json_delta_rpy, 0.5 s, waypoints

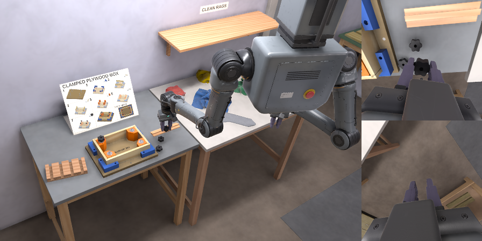R 231 -180 228, 0 0 -100, -23 -97 0, 22. L 408 382 111, 0 0 -100, 10 -99 0, 33. Base. Camera -1039 721 1420, 74 -21 -64, -21 -97 8

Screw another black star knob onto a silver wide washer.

{"right": {"position": {"x": 0.1, "y": 0.1, "z": -0.3}}, "left": {"position": {"x": 10.8, "y": 67.0, "z": 12.9}, "rotation": {"roll": -0.2, "pitch": 0.0, "yaw": 62.6}, "grip": 0.00}, "base": {"forward": 0.1, "left": 0.3, "turn_left": 0.0}}
